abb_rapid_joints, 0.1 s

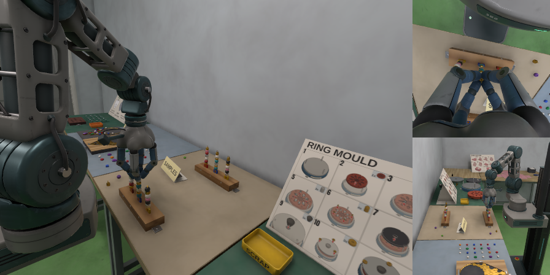R joints 88 -121 0 130 0 50 -23, 299 -12 127, 0 0 -100, 55 84 0, 6, tips 0 -13 156, 13 0 157, 0 12 157, -12 0 156. Torso joints 572. Base. Camera 80 -560 442, 64 71 -31, 76 -65 7
MoveAbsJ [87.5,-121.4,-0.1,130.2,0.2,49.9,-23.1], vmax, fine, tool0;
g_MoveTo 6.1;
Set_thumb [0.0,-12.6,156.1];
Set_index [13.1,0.0,157.2];
Set_middle [0.0,12.5,156.8];
Set_ring [-12.0,0.0,156.4];
Set_torso [571.8];
Set_base [0.0,0.0,0.0];

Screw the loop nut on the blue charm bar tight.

MoveAbsJ [86.7,-121.1,-0.6,130.6,0.2,50.0,5.9], vmax, fine, tool0;
g_MoveTo 0.0;
Set_thumb [0.0,5.2,145.4];
Set_index [-18.2,0.0,135.5];
Set_middle [0.0,-17.2,136.0];
Set_ring [16.3,0.0,135.7];
Set_base [0.0,0.1,0.0];
